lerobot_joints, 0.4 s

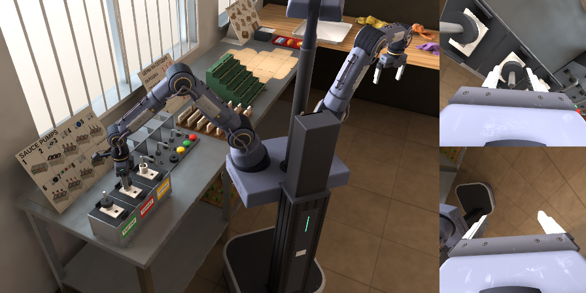R joints 42 -6 -20 87 -11 80 -62, 182 -566 377, 0 0 -100, 0 -100 0, 110. L joints 82 20 -6 87 1 52 -5, 83 667 173, 0 0 -100, 99 -12 0, 55. Torso joints 579. Base. Camera -1102 655 1232, 75 -24 -62, -30 -95 0
{"right_j1.pos": 41.8, "right_j2.pos": -5.6, "right_j3.pos": -19.9, "right_j4.pos": 87.4, "right_j5.pos": -11.4, "right_j6.pos": 80.2, "right_j7.pos": -61.7, "right_grip.pos": 100, "left_j1.pos": 82.2, "left_j2.pos": 20.4, "left_j3.pos": -6.1, "left_j4.pos": 87.4, "left_j5.pos": 1.4, "left_j6.pos": 52.1, "left_j7.pos": -5.1, "left_grip.pos": 50, "t1.pos": 579.3, "forward.pos": 0.0, "left.pos": 0.0, "turn_left.pos": 0.0}

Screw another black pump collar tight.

{"right_j1.pos": 41.8, "right_j2.pos": -5.5, "right_j3.pos": -19.9, "right_j4.pos": 87.4, "right_j5.pos": -11.4, "right_j6.pos": 80.1, "right_j7.pos": -61.7, "right_grip.pos": 100, "left_j1.pos": 75.2, "left_j2.pos": 21.0, "left_j3.pos": -15.7, "left_j4.pos": 87.3, "left_j5.pos": 6.3, "left_j6.pos": 52.5, "left_j7.pos": 43.1, "left_grip.pos": 50, "t1.pos": 579.4, "forward.pos": 0.0, "left.pos": 0.0, "turn_left.pos": 0.0}
